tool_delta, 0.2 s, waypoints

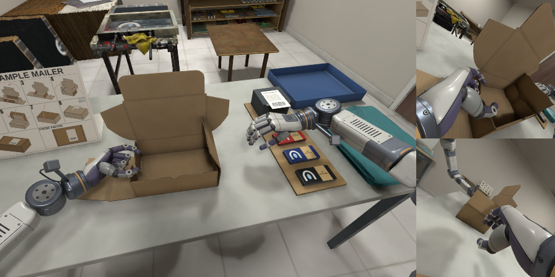R 156 473 434, -63 77 -10, -76 -64 -12, 40, tips 15 21 124, 21 75 125, 4 78 125, -12 75 121, -28 77 109. L -211 480 370, 96 24 16, 16 0 -99, 37, tips 22 -11 121, 18 -81 120, 6 -45 64, -10 -42 58, -22 -41 52. Base. Head -12 46. Camera 553, 0 72 70, 100 0 0

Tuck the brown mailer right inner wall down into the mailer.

R498489520501500500499t499499500i501498501m500496501r500499500l500498500 L491500502499500499497t493498500i497501500m500500500r501500500l501500500 B500500500
